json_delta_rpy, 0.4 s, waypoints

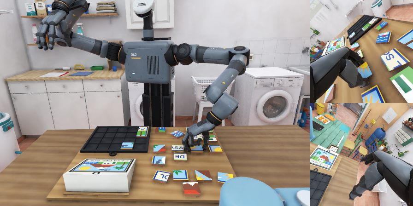R 562 -200 453, 0 0 -100, 100 0 0, 96, tips 17 -13 122, 29 106 123, 6 107 125, -18 107 121. L 491 343 28, 1 0 -100, -27 96 0, 48, tips 16 -13 124, 26 -77 125, 6 -77 125, -13 -40 66. Base. Camera 1251 410 497, -90 -29 -34, -29 96 -3

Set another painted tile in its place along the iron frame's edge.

{"right": {"position": {"x": 1.0, "y": 0.7, "z": -0.2}, "index": {"index_x": 0.0, "index_y": -0.1, "index_z": 0.0}, "middle": {"middle_x": 0.0, "middle_y": -0.1, "middle_z": 0.0}, "ring": {"ring_x": 0.0, "ring_y": -0.1, "ring_z": 0.0}}, "left": {"position": {"x": 4.2, "y": -18.1, "z": 30.1}, "rotation": {"roll": -0.1, "pitch": 0.1, "yaw": 0.5}, "grip": 0.33, "thumb": {"thumb_x": 0.5, "thumb_y": -9.9, "thumb_z": -1.0}, "index": {"index_x": 0.0, "index_y": 4.8, "index_z": -0.9}, "middle": {"middle_x": 0.0, "middle_y": 5.3, "middle_z": -1.0}, "ring": {"ring_x": 0.0, "ring_y": 0.0, "ring_z": -3.0}}, "base": {"forward": -0.1, "left": 0.0, "turn_left": 0.0}}
